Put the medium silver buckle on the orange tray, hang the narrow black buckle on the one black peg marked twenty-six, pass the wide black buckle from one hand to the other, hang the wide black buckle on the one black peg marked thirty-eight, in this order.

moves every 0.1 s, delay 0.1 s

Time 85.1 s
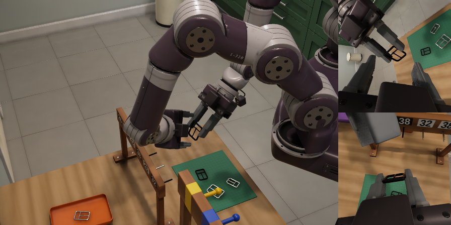C540 R518707472442574465439489578037e570598496 L515695459544562565496574433068e517596423

R495504497504504497500 L496498490493483500500
R495504497503504497500 L496498490492483500500
R495504497503504498500 L497499489492483500500
R495504497503504498500 L497499489493484500500
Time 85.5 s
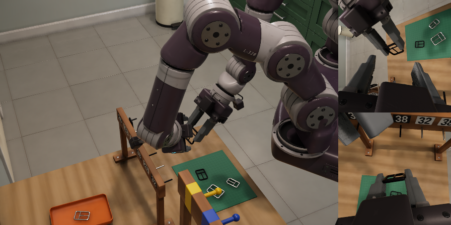C540 R516709471443577472443488581037e570599494 L513695455529568567512567427068e521592420

R495503497503504497500 L496498489493484500500
R494503496503504496500 L496498489493483500500
R494504496503504496500e500502495 L497499488493483500500e510488495
R493505496502503496500 L497499488493483500500
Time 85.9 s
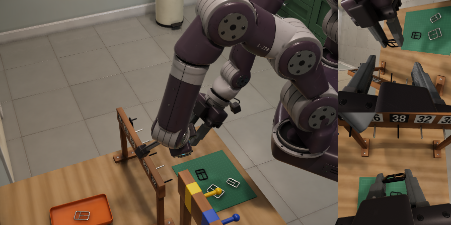C540 R513711469446581479447487584037e569600490 L510695450512575565531559426068e527587417

R492504496501502496500 L496498488493483500500
R491504497501502495500 L497498488493483500500
R491503497500503495500 L497498487493484500500
R493504498500503495500 L498498487493484500500
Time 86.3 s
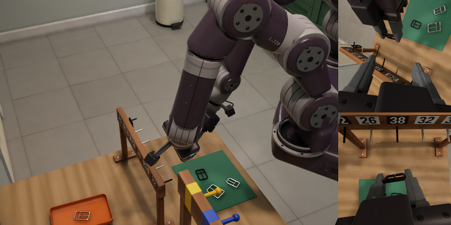C540 R508713467451586482449489585037e568603488 L509694445496581558550552431068e532582416

R493503498500503496500 L498498487493483500500
R493503498500504496500 L498498486493483500500
R493503498499504496500 L498498486493483500500
R492504498499503496500 L498498486493483500500
